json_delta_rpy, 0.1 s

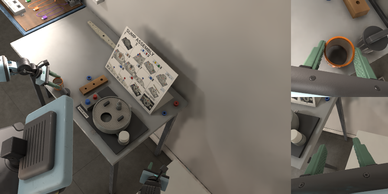R 562 -325 1037, 67 37 -64, 49 -87 1, 52. L 512 421 890, 58 -41 -70, -59 -81 -1, 55. Base. Camera 143 -494 2271, 43 33 -84, 74 -66 12

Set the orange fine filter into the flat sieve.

{"left": {"position": {"x": -0.2, "y": -0.2, "z": 18.8}, "grip": 0.46}}
